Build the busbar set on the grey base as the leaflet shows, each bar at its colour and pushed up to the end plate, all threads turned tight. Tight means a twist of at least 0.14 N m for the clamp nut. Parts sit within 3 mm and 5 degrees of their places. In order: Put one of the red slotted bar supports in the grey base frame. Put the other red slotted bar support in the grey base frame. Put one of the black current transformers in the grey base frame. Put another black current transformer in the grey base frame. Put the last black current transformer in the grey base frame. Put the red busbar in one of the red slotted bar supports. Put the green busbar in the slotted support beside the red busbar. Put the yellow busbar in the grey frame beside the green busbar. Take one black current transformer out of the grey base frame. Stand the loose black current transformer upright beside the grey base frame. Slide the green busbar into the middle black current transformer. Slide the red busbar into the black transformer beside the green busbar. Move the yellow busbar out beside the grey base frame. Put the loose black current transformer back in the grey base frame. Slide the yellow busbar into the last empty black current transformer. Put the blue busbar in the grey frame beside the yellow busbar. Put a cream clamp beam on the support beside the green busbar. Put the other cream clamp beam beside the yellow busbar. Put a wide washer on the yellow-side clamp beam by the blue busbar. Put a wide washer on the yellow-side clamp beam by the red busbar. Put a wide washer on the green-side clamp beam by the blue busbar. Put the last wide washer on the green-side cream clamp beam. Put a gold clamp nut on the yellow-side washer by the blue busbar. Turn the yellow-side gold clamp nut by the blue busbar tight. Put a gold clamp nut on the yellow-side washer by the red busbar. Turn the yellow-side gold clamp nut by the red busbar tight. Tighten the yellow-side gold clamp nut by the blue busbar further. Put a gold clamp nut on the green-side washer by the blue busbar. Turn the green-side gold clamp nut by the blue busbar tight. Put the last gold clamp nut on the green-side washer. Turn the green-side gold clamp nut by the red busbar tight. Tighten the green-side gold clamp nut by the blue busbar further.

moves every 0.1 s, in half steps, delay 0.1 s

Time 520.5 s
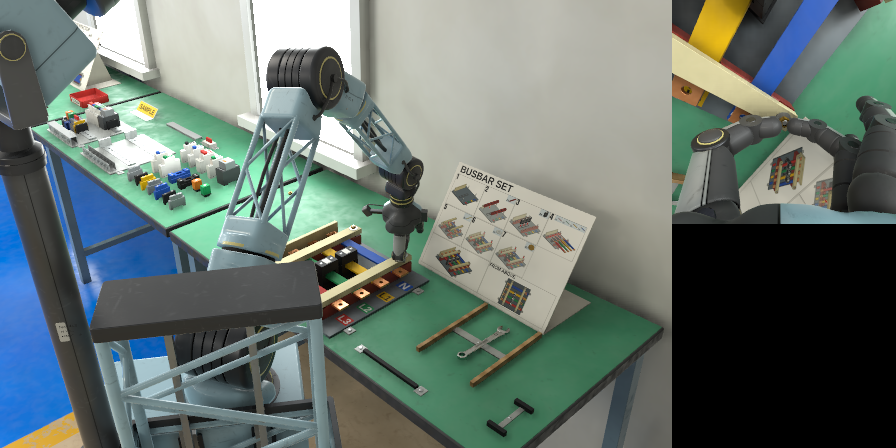C530 R538751644506598520530479593005t500485658i530599674m500514661r470599675e482604563

Ri500495502r500496501
hold
R502500500500500500500t500504498i500499501m500492496
R502500500500504500500t500501499i500502499m500498499r500502500
R502500500500498500500t500499500i500502499m500501500r500503499
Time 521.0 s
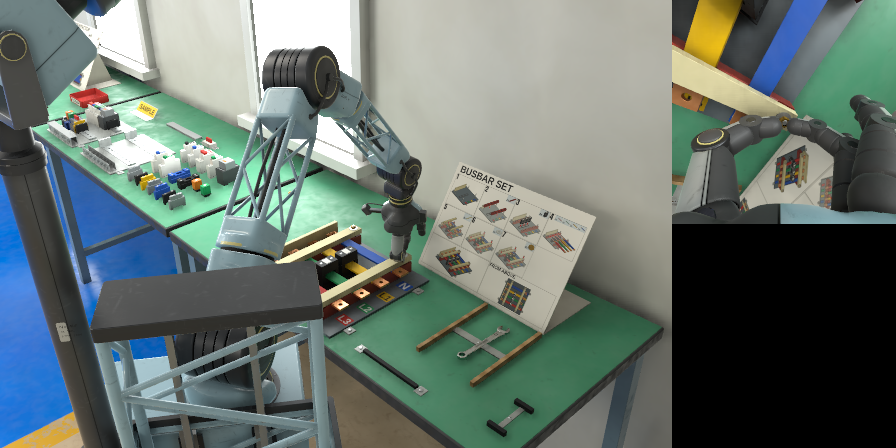C530 R538751644506598520531479593005t500485658i530595676m500514661r470595676e482604564

R502500500500464500500i500502499
R502500500500430500500t500499500m500502500
R504500499500414500500t500498500m500502500
R500500500500408502500t500497500i500502499m500503500r500502499
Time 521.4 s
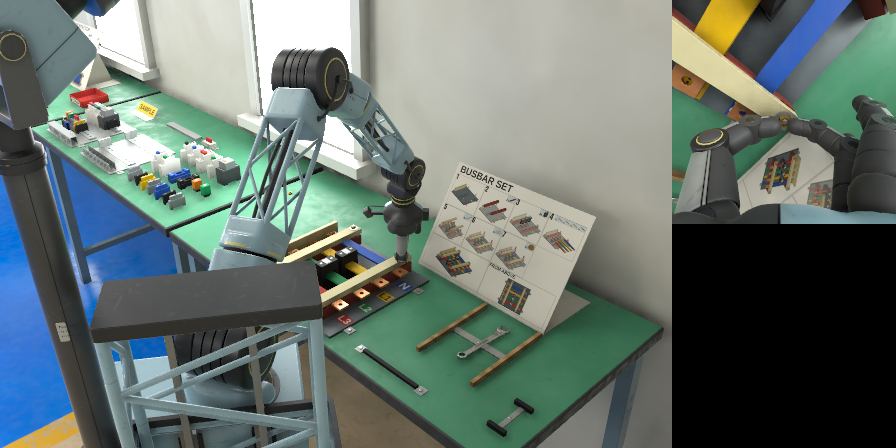C530 R538751644502598521508479597007t500484658i530597675m500515661r470598675e489604561

R500500502500406502500t500497500i500508496r500508496
R502500502500404502500i500517490r500517490
R502498502500400502500i500519488m500500499r500518488
R502500502500398502500i500516489r500516489e556536497
